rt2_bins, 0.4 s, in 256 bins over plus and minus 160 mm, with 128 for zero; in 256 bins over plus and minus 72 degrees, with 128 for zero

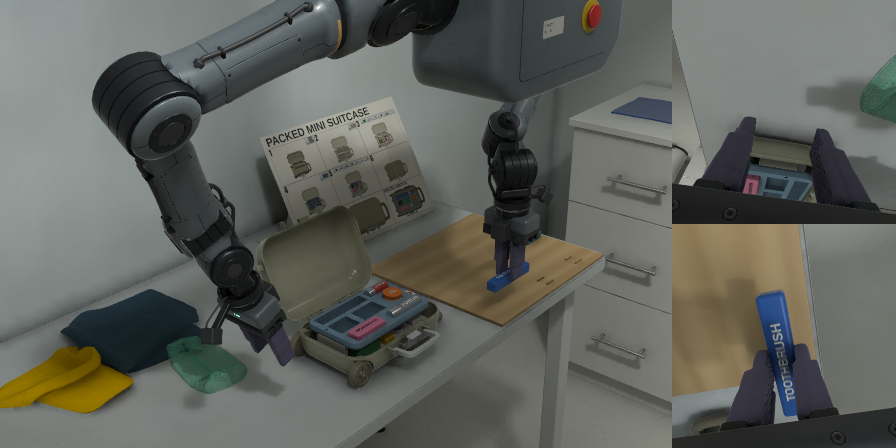R 118 -197 87, 0 0 -100, -100 -2 0, 21. L 208 328 117, 1 -37 -93, 100 3 0, 50. Base. Camera -732 1076 877, 66 -63 -41, -70 -71 -4

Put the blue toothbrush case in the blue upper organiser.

0 161 196 153 128 128 128 214 128 128 128 128 128 128 118 128 128 128
